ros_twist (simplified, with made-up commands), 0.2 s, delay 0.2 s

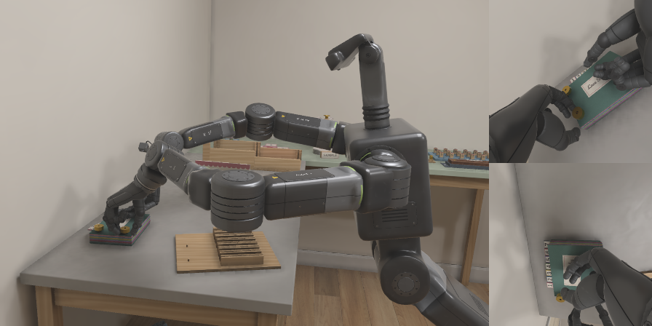R 720 73 67, 54 78 -32, -18 -27 -95, 13, tips 15 33 124, 23 61 125, 6 61 125, -10 40 66, -21 39 60. L 662 169 46, 2 0 -100, -100 0 -2, 27, tips 14 -28 124, 24 -72 126, 6 -67 125, -10 -40 66, -22 -39 59. Base. Camera 213 1142 477, 15 -96 -23, -99 -17 4

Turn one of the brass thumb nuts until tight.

right_twist: {linear: {x: 0.000, y: 0.000, z: 0.000}, angular: {x: 0.00, y: 0.00, z: 0.00}}
right_gripper: {position: 0.021}
right_thumb: {thumb_x: 0.000, thumb_y: 0.000, thumb_z: 0.000}
right_index: {index_x: 0.000, index_y: 0.000, index_z: 0.000}
right_middle: {middle_x: 0.000, middle_y: 0.000, middle_z: 0.000}
right_ring: {ring_x: 0.000, ring_y: 0.000, ring_z: 0.000}
right_little: {little_x: 0.000, little_y: 0.000, little_z: 0.000}
left_twist: {linear: {x: 0.071, y: -0.013, z: -0.001}, angular: {x: 0.00, y: 0.00, z: 0.00}}
left_gripper: {position: 0.025}
left_thumb: {thumb_x: 0.000, thumb_y: 0.000, thumb_z: 0.000}
left_index: {index_x: 0.000, index_y: 0.007, index_z: -0.002}
left_middle: {middle_x: 0.000, middle_y: 0.000, middle_z: 0.000}
left_ring: {ring_x: 0.000, ring_y: 0.000, ring_z: 0.000}
left_little: {little_x: 0.000, little_y: 0.000, little_z: 0.000}
cmd_vel: {linear: {x: 0.000, y: 0.000}, angular: {z: 0.00}}
